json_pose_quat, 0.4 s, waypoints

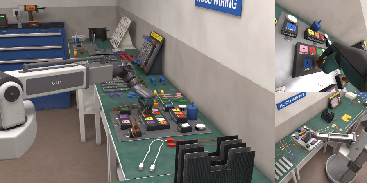R 629 298 52, 1 -10 -100, 85 -52 6, 0, tips 11 40 121, 17 60 122, 7 32 70, -8 29 64, -17 31 57. Base. Camera 361 -1213 678, 14 94 -33, 99 -15 0
{"arm": {"position": [0.629, 0.298, 0.052], "rotation": [0.044, 0.872, 0.486, -0.021], "gripper": 0.000, "thumb": [0.011, 0.040, 0.121], "index": [0.017, 0.060, 0.122], "middle": [0.007, 0.032, 0.070], "ring": [-0.008, 0.029, 0.064], "little": [-0.017, 0.031, 0.057]}, "base": [0.000, 0.000, 0.000]}

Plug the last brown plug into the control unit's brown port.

{"arm": {"position": [0.630, 0.297, 0.049], "rotation": [0.043, 0.873, 0.486, -0.023], "thumb": [0.017, 0.053, 0.114], "index": [0.019, 0.044, 0.116], "middle": [0.007, 0.034, 0.077], "ring": [-0.008, 0.029, 0.069], "little": [-0.017, 0.031, 0.062]}}
